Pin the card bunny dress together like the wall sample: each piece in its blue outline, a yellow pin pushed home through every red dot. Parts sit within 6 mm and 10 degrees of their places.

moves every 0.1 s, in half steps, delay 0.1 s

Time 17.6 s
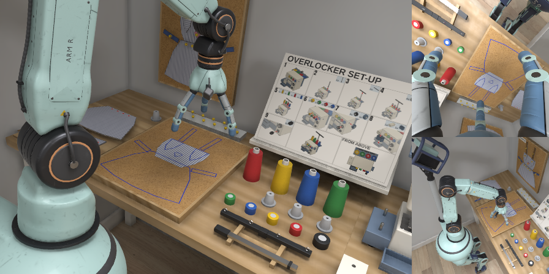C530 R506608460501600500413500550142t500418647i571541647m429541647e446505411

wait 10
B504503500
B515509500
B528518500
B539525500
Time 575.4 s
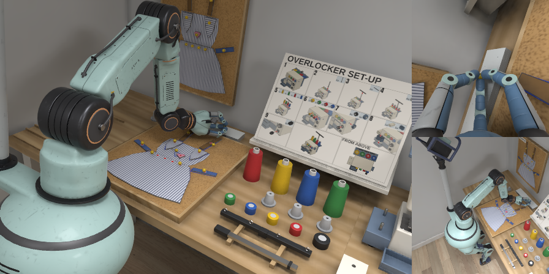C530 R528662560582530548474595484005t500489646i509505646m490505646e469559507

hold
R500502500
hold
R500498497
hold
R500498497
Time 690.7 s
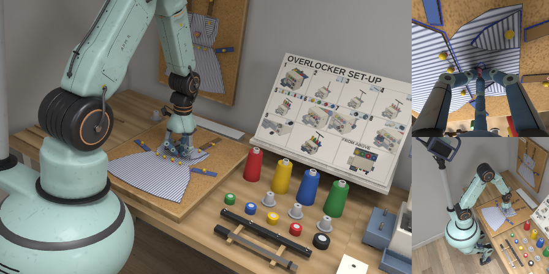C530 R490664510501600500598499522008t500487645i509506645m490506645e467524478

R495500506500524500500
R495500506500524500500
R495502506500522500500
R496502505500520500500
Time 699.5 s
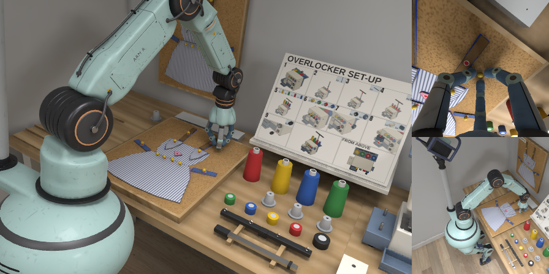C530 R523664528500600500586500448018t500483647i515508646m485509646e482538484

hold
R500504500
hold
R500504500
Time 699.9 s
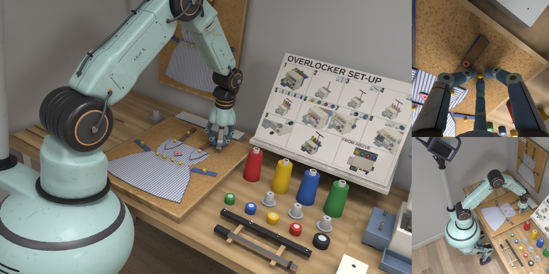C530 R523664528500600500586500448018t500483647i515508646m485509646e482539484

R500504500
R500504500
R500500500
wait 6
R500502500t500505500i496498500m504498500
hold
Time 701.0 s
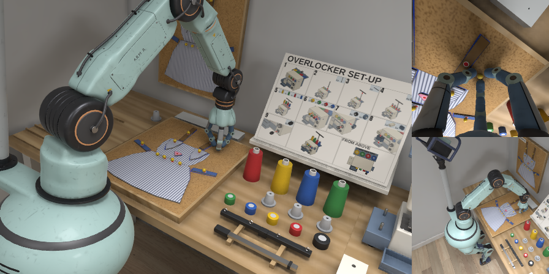C530 R523665528500600500586500448018t500483647i515508646m485509647e482539484

Rt500506500m504497500
Rt500506500i496497500m504497500
Rt500505500i496497500m504497500
Rt500501500i498499500m501500500
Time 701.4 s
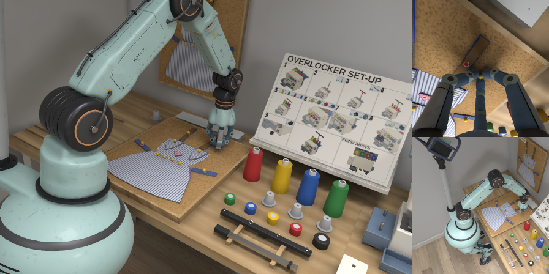C530 R523664528500600500586500448008t500489647i511506647m489506647e482539484

Rt500504497i496498497m505497497
Rt500507495i492495494m509495494
Rt500509495i490494494m510494494
Rt500508496
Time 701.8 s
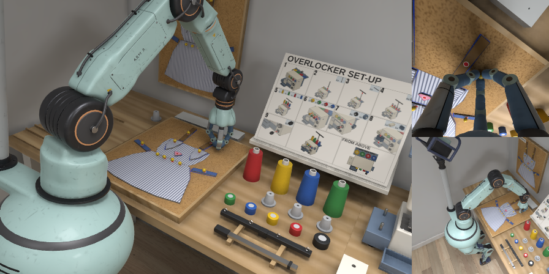C530 R523665528500600500586500448005t500490646i510505646m491506646e482539484

Ri491495495
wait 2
R500498500
R500492500
R500480500
R498470499
R500466500
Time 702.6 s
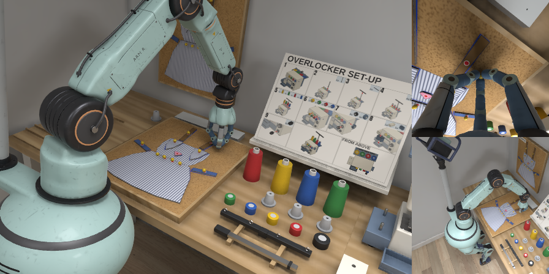C530 R523662528500600500586500448005t500490646i510505646m491506646e481536483

R500468500
R500482500
hold
hold
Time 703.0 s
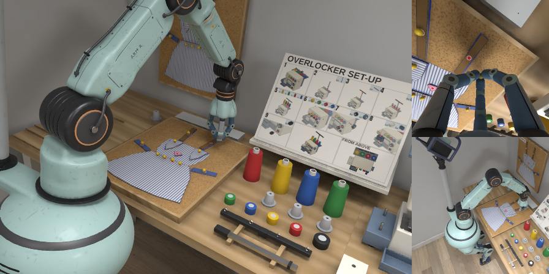C530 R523656528500600500586500448005t500490646i510505646m491506646e479534481

R500498503501490498500
R501496506502480494500
R501494506503474492500
R500494507503468492500
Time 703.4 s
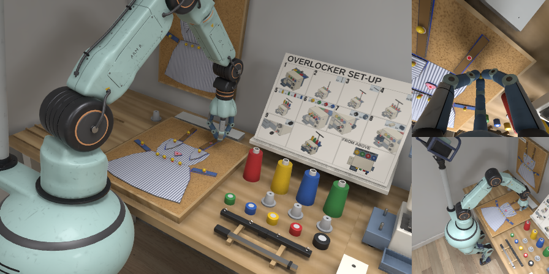C530 R523656529503600501590498457005t500490646i510505646m491506646e478533481

R500494510505464491500
R501494508503466490500
R501492508502466491500
R501494508502466491500
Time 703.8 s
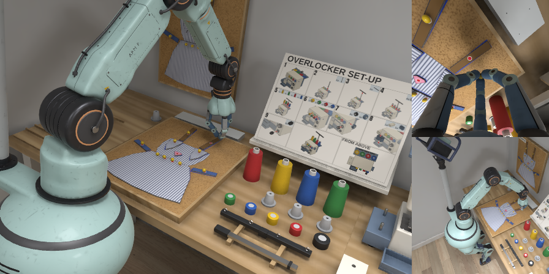C530 R523654531509599505598492481005t500490646i510505646m491506646e476531480

R501494508500466490500
R501494508501466488500
R500494510501466488500
R500494507499466489500
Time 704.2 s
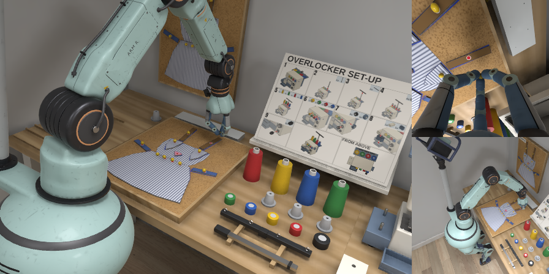C530 R524653533515599509599485507005t500490646i510505646m491506646e474530480

R500494507499466489500
R501494508499466489500
R501494508497466488500
R501494508497468488500
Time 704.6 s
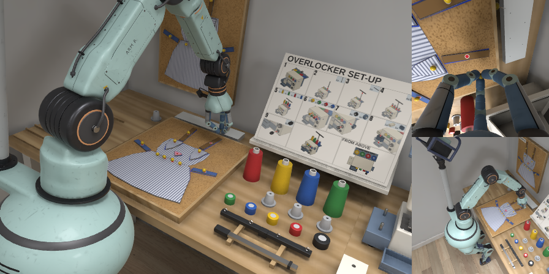C530 R524652534520597512592477533005t500490646i510505646m491506646e473528479

R500494510497468488500
R500494510497466488500
R501494508495466486500
R501494508495468486500
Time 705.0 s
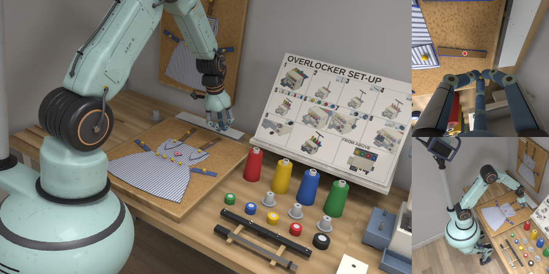C530 R524650537526595516578469555005t500490646i510505646m491506646e471527479

R501494508495468486500t500507497i490496495
R501494508495468486500
R500494507494468485500
R501494508494468485500
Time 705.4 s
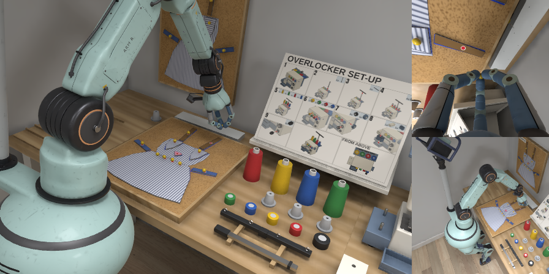C530 R524649539532593519558465573005t500490646i510506646m490505646e469526479

R501494508492468484500
R501496508492470484500
R501496508491470485500
R501496508491468485500
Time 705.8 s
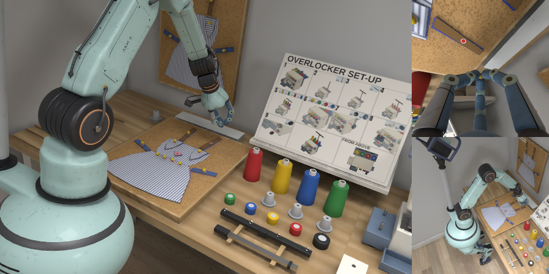C530 R525648540538590522535464586005t500490647i510506646m490506646e468526479

R501498508491470483500
R501498508491470483500
R501500508491470483500
R501500508491470483500
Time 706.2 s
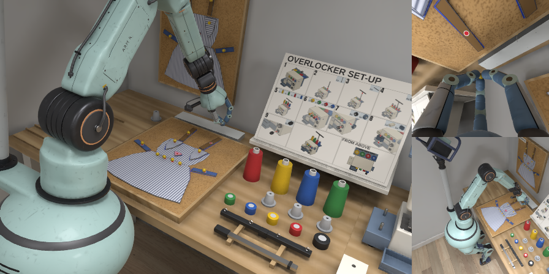C530 R525647543543586525509468594005t500490647i510506646m490506646e467526480

R501500508489472481500
R501500508489472481500
R501502508489472481500
R501502508487472480500
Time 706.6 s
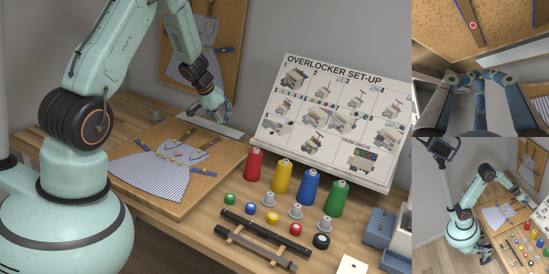C530 R525647544549582529485476596005t500490647i510506646m490506646e467527481

R501504508487472480500
R500504510487472480500
R500504510487472480500
R500506510487474480500
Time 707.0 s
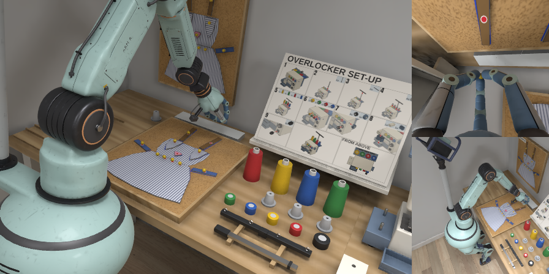C530 R526648546555577532462489592005t500490647i510506646m490506646e466528483

R501506508486476479500
R501506508486476479500
R501508508486476479500
R501510508484474478500
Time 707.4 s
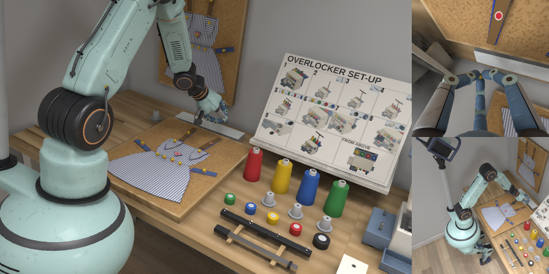C530 R526649548560572535445505583005t500490647i510506646m490506646e466531486

R501508508484476478500
R501508508484478478500
R501508508484478478500i491494495
R501508508483478477500
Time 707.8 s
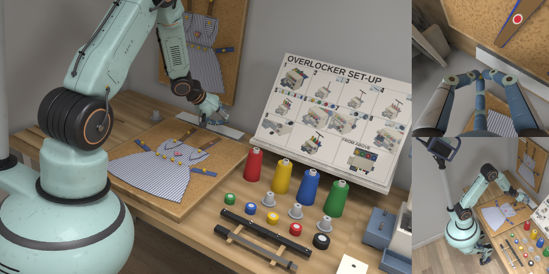C530 R526651550565566538433525570005t500490647i510506646m490505646e467534489

R501508508483478477500
R501510508483478477500
R501508508483480477500
R500508507483482477500
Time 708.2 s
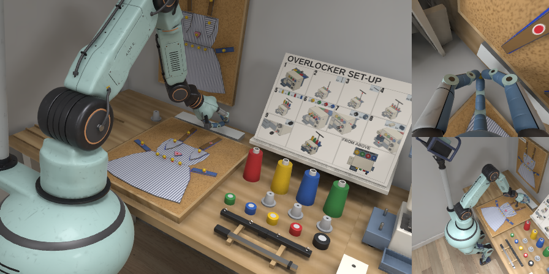C530 R527653552570559541429546554005t500490647i510505646m490505646e467538493

R501508508481480475500
R501510508481480475500
R501510508481482475500
R501510508481484475500
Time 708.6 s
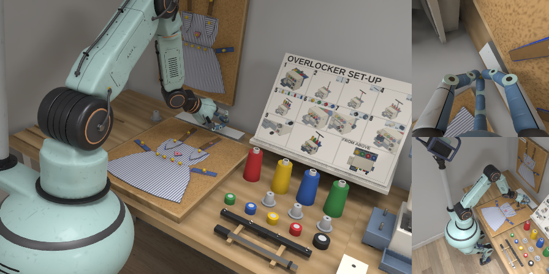C530 R527654554574552544433565536005t500490647i510505646m490505646e467542497

R500508510481484475500
R500508510480484477500
R501508508478484476500
R502510507480486474500
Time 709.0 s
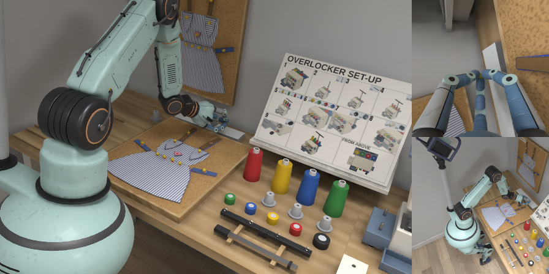C530 R527656556577545545443580517005t500490647i510505646m490505646e468547500

R501510508480486474500
R501508508480486474500
R501508508480488474500
R500510507478488476500
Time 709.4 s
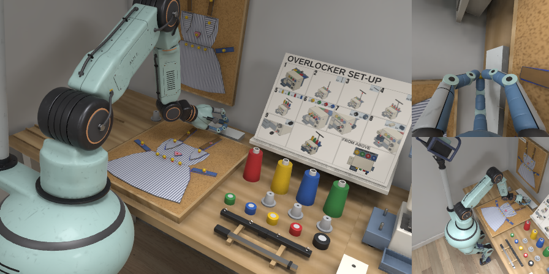C530 R528658558580536547460591498005t500490647i510505646m490505646e468553504

R500506507483490479500
R501504506487494485500
R500502503492496491500
R500502500
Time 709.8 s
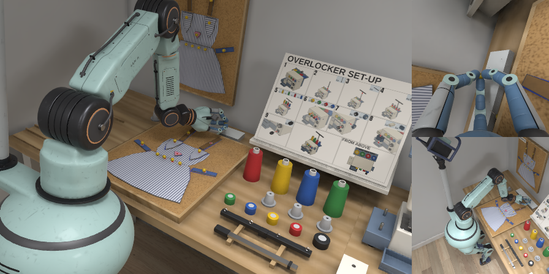C530 R528659560582531548473595484005t500490647i510505646m490505646e468556506

hold
Ri490496495
hold
hold
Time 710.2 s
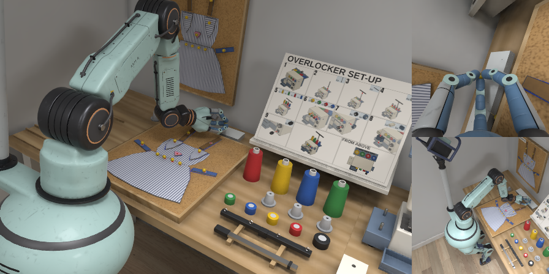C530 R528659559582531549474595484005t500490647i510506646m490505646e468556506

R500506500
R498512499
R498514499502500501500
R498512499
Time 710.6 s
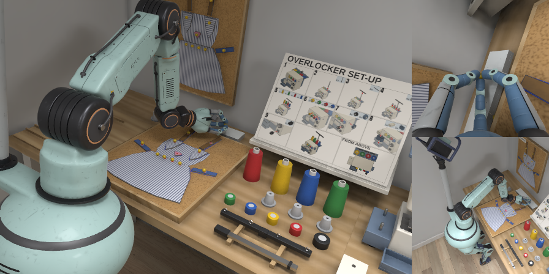C530 R527661559582531549474595484005t500490647i510506646m490505646e468558506

hold
hold
hold
R500502500
hold
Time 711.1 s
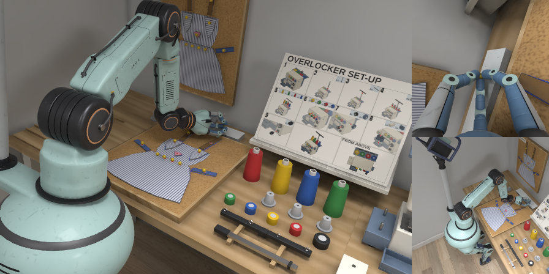C530 R527662559582531549473595485005t500490647i510506646m490505646e469559507

R500504500
hold
R499502502
R499502502
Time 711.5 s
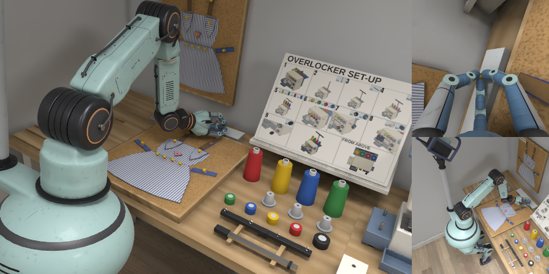C530 R527662559582531549473595485005t500490647i510506646m490505646e469559507

R500504500
hold
R500502500
R500500500
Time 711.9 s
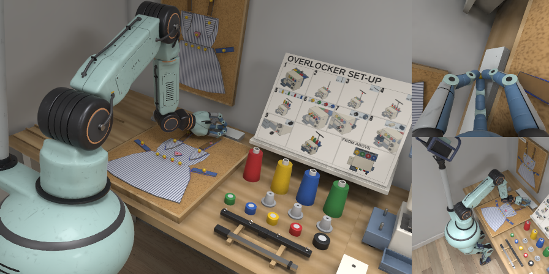C530 R527663559582531549473595485005t500490647i510506646m490505646e469560507

hold
hold
hold
hold
hold
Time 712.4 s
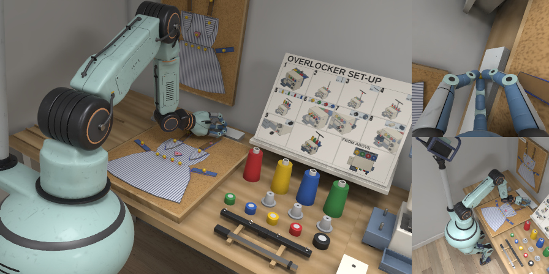C530 R527663559582531549473595485005t500490647i509506646m490505646e469559507

hold
R500500500498500503500
R500502500497500508500
R502502501497500508500i491495495
R502502501495500506500
